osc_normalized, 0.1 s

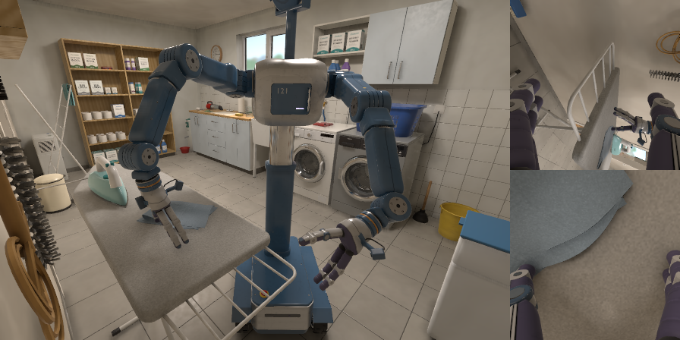R 570 -394 896, -10 15 -98, 73 68 3, 126, tips 0 -83 142, 12 89 139, -12 89 139. L 719 -2 913, 35 -85 -40, 15 -37 92, 126, tips 0 76 146, 12 -74 147, -12 -74 147. Camera 1152 -136 1296, -94 -1 -34, -1 100 0

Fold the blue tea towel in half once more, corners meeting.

[0.000, 0.010, -0.003, 0.000, 0.000, 0.000, -1.00, 0.000, 0.000, 0.000, 0.000, 0.000, 0.000, 0.000, 0.000, 0.000, 0.000, 0.000, 0.000, 0.000, 0.000, 0.000, -1.00, 0.000, 0.000, 0.000, 0.000, 0.000, 0.000, 0.000, 0.000, 0.000]
